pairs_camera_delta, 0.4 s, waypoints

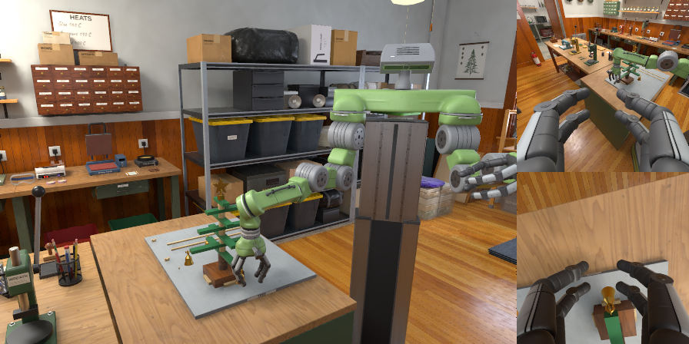R -26 344 1146, -1 97 26, -94 8 -33, 40, tips 18 -28 146, 18 28 147, -18 28 146, -18 -28 146. L 492 27 817, -89 33 31, 23 -25 94, 38, tips 18 27 147, 18 -27 147, -18 -27 147, -18 27 147. Base. Camera 749, 0 -97 -25

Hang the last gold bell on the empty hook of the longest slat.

R: position x=+29 y=-24 z=-28 rotation rx=-0.1 ry=+0.7 rz=+0.0 grip=+1 thumb thumb_x=+0 thumb_y=+0 thumb_z=+0 index index_x=+0 index_y=+0 index_z=+0 middle middle_x=+0 middle_y=+0 middle_z=+0 ring ring_x=+0 ring_y=+0 ring_z=+0 | L: position x=+1 y=+0 z=+0 rotation rx=-0.1 ry=+0.1 rz=-0.4 grip=+1 thumb thumb_x=+0 thumb_y=+0 thumb_z=+0 index index_x=+0 index_y=+0 index_z=+0 middle middle_x=+0 middle_y=+0 middle_z=+0 ring ring_x=+0 ring_y=+0 ring_z=+0 | base forward=+0 left=+0 turn_left=+0.0
